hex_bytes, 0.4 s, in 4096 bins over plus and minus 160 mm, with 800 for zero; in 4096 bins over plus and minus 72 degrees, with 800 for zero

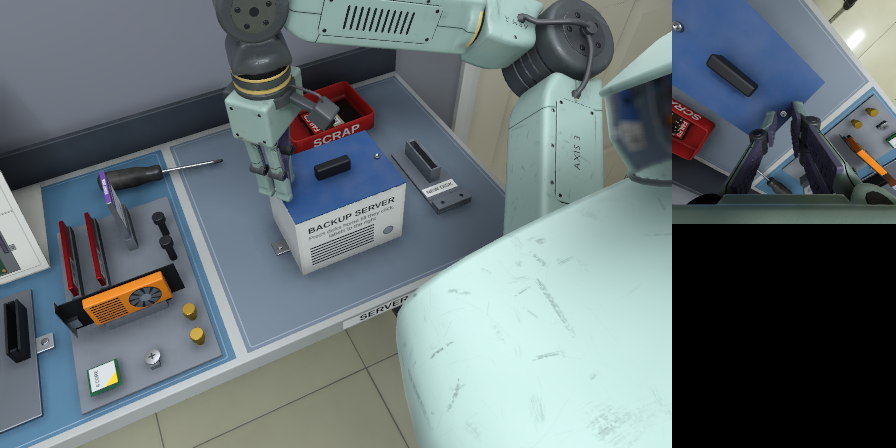R -93 477 480, 0 100 0, -40 0 -92, 18. Camera 611, -3 77 64, 100 4 0

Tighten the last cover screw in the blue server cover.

8238398057FD801249DA2
